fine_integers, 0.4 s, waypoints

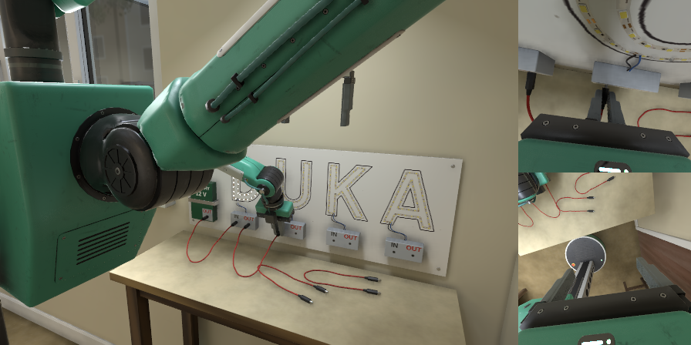R 370 -338 490, 0 0 -100, 0 -100 0, 110. L 666 -105 98, 41 5 -91, 12 -99 0, 11. Camera -210 -586 532, 82 52 -23, 54 -84 0
36951,-33835,49040,-31398,1,21,11000,66607,-10510,9821,-30383,-1776,-6540,1074

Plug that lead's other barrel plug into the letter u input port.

36938,-33837,49032,-31405,3,16,11000,68173,-10368,9869,-30383,-1760,-6650,4
